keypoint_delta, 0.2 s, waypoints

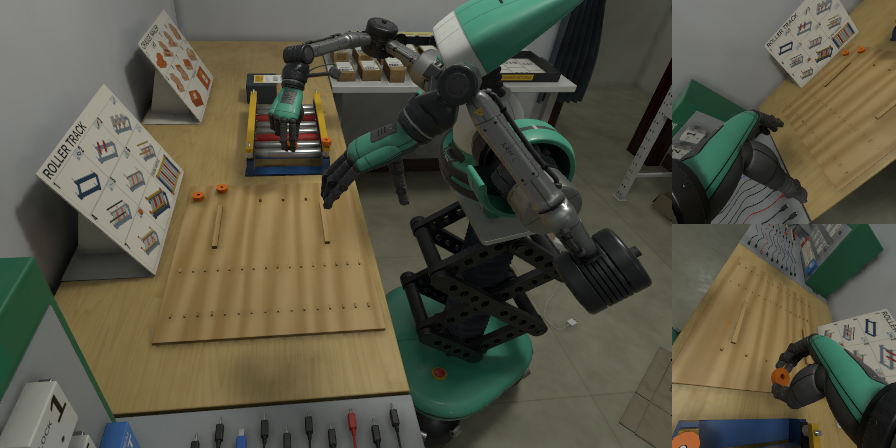R -91 572 1057, -1 100 -1, -23 -2 -97, 22, tips 15 28 124, 24 63 125, 6 65 125, -10 41 58, -21 40 53. L 66 408 591, 0 100 0, 100 0 -5, 96, tips 15 12 123, 21 -106 124, 4 -106 125, -13 -107 122, -28 -104 102. Base. Camera 710, 3 62 78, 100 -4 0

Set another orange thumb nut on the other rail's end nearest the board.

R454489525495500486506501515t501513497i499494498m500492497r500500500l500501499 L500500500499500500499501500 B500500500
